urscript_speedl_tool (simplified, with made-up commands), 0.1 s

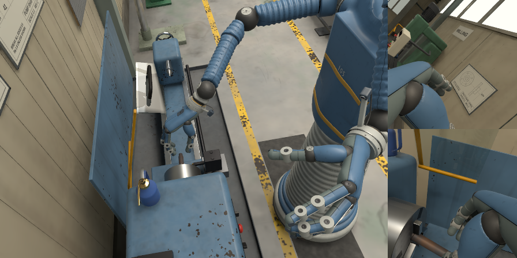R -189 1144 836, -2 94 -33, -99 -7 -11, 43, tips 26 40 198, 37 109 199, 7 110 200, -22 110 194. L 143 636 344, -98 18 -5, -4 9 100, 154, tips 26 17 196, 37 -167 199, 7 -168 200, -22 -169 194. Camera 1316, -8 76 64, 99 11 0

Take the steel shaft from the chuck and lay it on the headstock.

right: speedl(in_tool([0.045, 0.001, 0.141, -0.02, -0.03, 0.01]), a=5)
right: rq_move(183)
right: set_thumb([0.000, 0.000, 0.000])
right: set_index([0.000, 0.000, 0.000])
right: set_middle([0.000, 0.000, 0.000])
right: set_ring([0.000, 0.000, 0.000])
left: speedl(in_tool([0.001, 0.003, -0.004, 0.00, 0.00, 0.00]), a=5)
left: rq_move(0)
left: set_thumb([0.000, 0.000, 0.000])
left: set_index([0.000, 0.000, 0.000])
left: set_middle([0.000, 0.000, 0.000])
left: set_ring([0.000, 0.000, 0.000])
